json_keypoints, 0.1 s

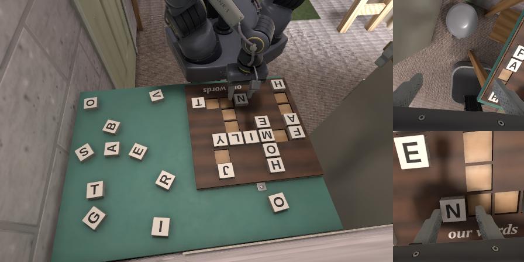R 343 -124 55, 0 0 -100, -27 -96 0, 53. L 501 201 244, 0 0 -100, 0 -100 0, 110. Base. Camera 697 -434 615, -44 20 -88, 38 92 1
{"right": {"points": [342.5, -124.1, 175.2, 352.7, -89.0, 55.3, 332.8, -159.1, 55.2]}, "left": {"points": [500.8, 200.8, 364.5, 500.5, 135.8, 244.5, 500.5, 265.8, 244.5]}, "base": [0.0, 0.0, 0.000]}

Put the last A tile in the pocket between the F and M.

{"right": {"points": [345.4, -169.1, 185.1, 355.6, -134.1, 65.1, 335.3, -204.0, 65.1]}, "left": {"points": [500.9, 200.5, 364.4, 500.8, 135.5, 244.4, 500.7, 265.5, 244.4]}, "base": [0.0, 0.1, 0.001]}
